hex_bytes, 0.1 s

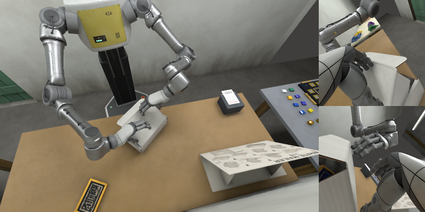R -95 730 316, 59 79 19, 57 -57 59, 84, tips 11 2 134, 25 103 136, 7 103 135, -11 104 131. L -47 714 455, -20 98 -5, 91 20 35, 87, tips 10 0 134, 25 -103 135, 7 -102 136, -12 -103 131. Base. Camera 877, 0 83 55, 100 0 0

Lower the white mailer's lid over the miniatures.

7ED80D8DA8157FF7A629F8017EF8068008008008008008008008008008047EC7D97318337DB2A6800800800800800800800800800800800800800800800
